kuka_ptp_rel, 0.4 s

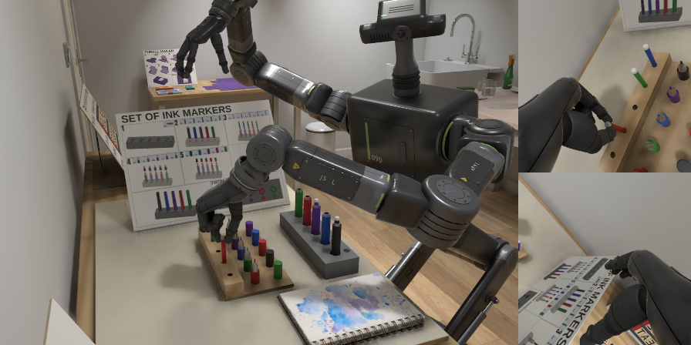R joints 141 62 -74 97 -87 107 -145, 449 -339 372, 0 0 -100, 100 0 0, 96, tips 15 -12 123, 21 106 124, 4 106 125, -13 107 122, -28 104 102. L joints 95 21 -65 76 78 -72 -1, 630 17 106, 0 0 -100, -61 79 0, 0, tips 15 -35 124, 16 -54 126, 6 -44 71, -10 -40 63, -21 -40 58. Torso joints 150. Base. Camera 1026 709 536, -54 -77 -35, -81 58 -2

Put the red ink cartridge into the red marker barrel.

L: PTP_REL {A1 2.46, A2 -0.32, A3 1.26, A4 -0.12, A5 1.17, A6 -2.70, A7 0.66}
L: SET_index({index_x 0.2, index_y 1.7, index_z -0.4})
L: SET_middle({middle_x 0.0, middle_y -0.1, middle_z -3.5})
L: SET_ring({ring_x 0.0, ring_y -0.1, ring_z -3.0})
L: SET_little({little_x 0.2, little_y 0.0, little_z -2.6})
